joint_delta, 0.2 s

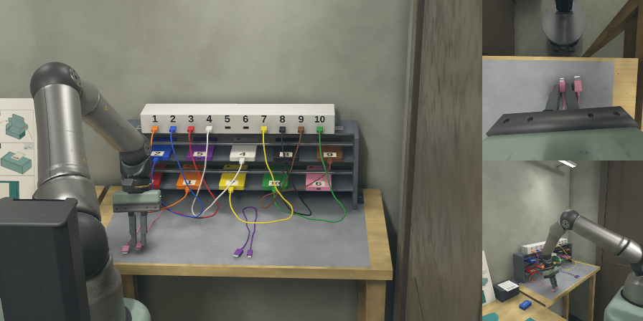R joints -22 57 -29 90 26 61 157, 539 17 25, -34 -3 -94, -11 99 0, 11. Torso joints 588. Camera -1126 -412 978, 91 9 -40, 9 -100 -3

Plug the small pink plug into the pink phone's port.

R484460486533483510495489
